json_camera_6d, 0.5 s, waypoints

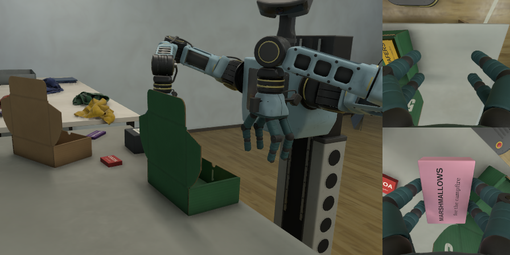R -99 14 1171, -4 97 25, 90 14 -40, 55, tips 19 -35 131, 19 36 131, -19 36 131, -19 -36 131. L 171 51 803, -2 97 24, 46 22 -86, 67, tips 19 41 131, 19 -42 131, -19 -41 131, -19 41 131. Base. Camera 1210, 2 -97 -24
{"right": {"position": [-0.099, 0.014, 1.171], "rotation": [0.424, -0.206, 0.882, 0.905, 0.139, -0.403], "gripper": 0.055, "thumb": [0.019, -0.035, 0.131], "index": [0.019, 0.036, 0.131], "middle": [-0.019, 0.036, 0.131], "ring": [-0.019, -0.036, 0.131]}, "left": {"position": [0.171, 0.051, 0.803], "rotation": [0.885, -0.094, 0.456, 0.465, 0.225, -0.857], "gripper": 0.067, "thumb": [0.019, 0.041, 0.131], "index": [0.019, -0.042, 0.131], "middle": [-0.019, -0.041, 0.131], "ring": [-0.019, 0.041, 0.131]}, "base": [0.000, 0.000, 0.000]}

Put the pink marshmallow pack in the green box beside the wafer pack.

{"right": {"position": [-0.011, 0.067, 1.047], "rotation": [0.833, -0.052, 0.551, 0.548, 0.218, -0.808], "gripper": 0.040, "thumb": [0.019, -0.030, 0.130], "index": [0.019, 0.028, 0.130], "middle": [-0.019, 0.028, 0.130], "ring": [-0.019, -0.029, 0.130]}, "left": {"position": [0.171, 0.051, 0.803], "rotation": [0.885, -0.094, 0.456, 0.465, 0.225, -0.856], "gripper": 0.066, "thumb": [0.019, 0.041, 0.131], "index": [0.019, -0.041, 0.131], "middle": [-0.019, -0.041, 0.131], "ring": [-0.019, 0.041, 0.131]}, "base": [0.000, 0.000, 0.000]}
